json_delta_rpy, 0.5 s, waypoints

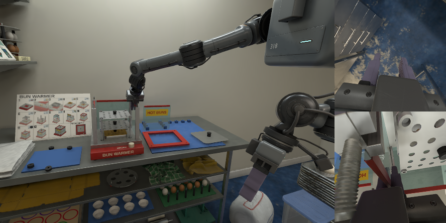R 615 -519 228, 13 -55 -83, 97 24 0, 8. L 296 224 208, 34 0 -94, -67 -70 -25, 42. Base. Camera 543 565 482, -12 -96 -25, -99 11 5

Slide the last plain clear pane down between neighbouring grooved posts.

{"right": {"position": {"x": -0.9, "y": 0.5, "z": -1.0}, "grip": 0.23}, "left": {"position": {"x": 0.0, "y": -0.1, "z": 0.0}}, "base": {"forward": 0.0, "left": -0.1, "turn_left": 0.0}}
